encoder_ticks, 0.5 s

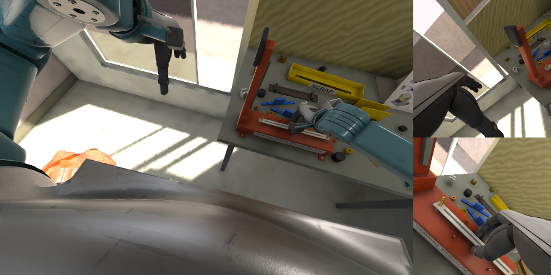R joints 48 53 -66 118 26 -74 67, 468 -233 862, -2 -2 -100, 100 -5 -2, 18, tips 15 29 125, 24 62 125, 6 61 126. L joints 81 42 -53 142 63 -115 81, 387 158 1107, 0 0 -100, -100 0 0, 96, tips 15 12 123, 21 -106 124, 4 -106 125. Torso joints 326. Base. Camera 121 14 1360, 42 10 -90, 24 -97 0
2599,2651,1297,3389,2339,1210,2812,18,15,29,125,24,62,125,6,61,126,2969,2521,1441,3660,2763,734,2974,96,15,12,123,21,-106,124,4,-106,125,326,0,0,2048

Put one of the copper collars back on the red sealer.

2599,2651,1297,3389,2339,1210,2812,29,15,24,125,24,68,125,6,69,126,2969,2521,1441,3660,2763,734,2974,96,15,12,123,21,-106,124,4,-106,125,326,0,0,2048
